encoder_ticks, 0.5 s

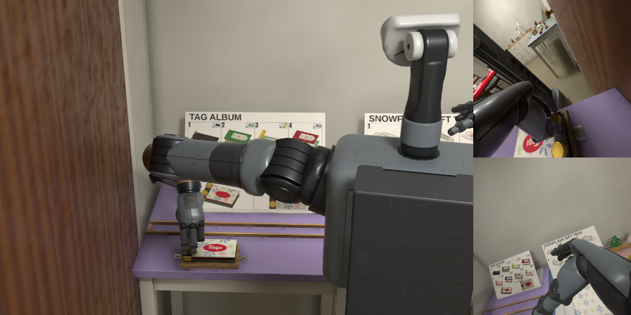R joints 17 45 8 127 -111 69 -112, 489 -92 1213, 12 86 -50, 99 -15 -1, 96, tips 17 -13 122, 29 106 123, 6 107 125, -18 107 121. L joints 36 78 -63 54 -75 98 5, 388 537 854, 1 2 -100, 90 44 2, 20, tips 17 -28 124, 25 -65 125, 6 -65 124, -13 -40 66. Torso joints 701. Base. Camera -1015 39 1787, 88 23 -42, 25 -97 -1
2246,2561,2134,3498,789,2830,768,96,17,-13,122,29,106,123,6,107,125,-18,107,121,2455,2936,1327,2665,1194,3167,2107,20,17,-28,124,25,-65,125,6,-65,124,-13,-40,66,701,0,0,2048

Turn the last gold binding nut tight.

2247,2561,2134,3498,789,2830,768,96,17,-13,122,29,106,124,6,107,125,-18,107,121,2517,3003,1255,2922,894,3104,1750,3,18,-38,121,25,-59,123,6,-61,123,-13,-40,61,701,0,0,2048
